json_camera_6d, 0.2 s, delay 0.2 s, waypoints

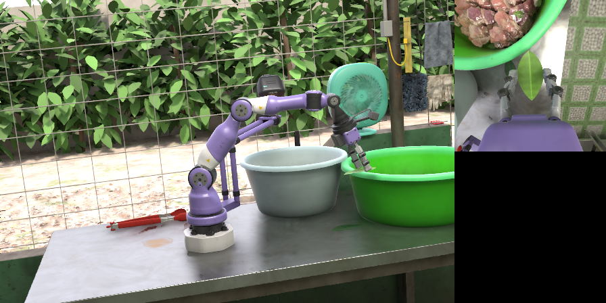R 384 40 1684, 45 87 20, 23 11 -97, 46. Camera 575, -9 -98 -17
{"arm": {"position": [0.384, 0.040, 1.684], "rotation": [0.866, -0.478, 0.150, 0.227, 0.106, -0.968], "gripper": 0.046}}

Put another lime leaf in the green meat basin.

{"arm": {"position": [0.418, -0.015, 1.758], "rotation": [0.829, -0.523, 0.196, 0.271, 0.070, -0.960], "gripper": 0.045}}
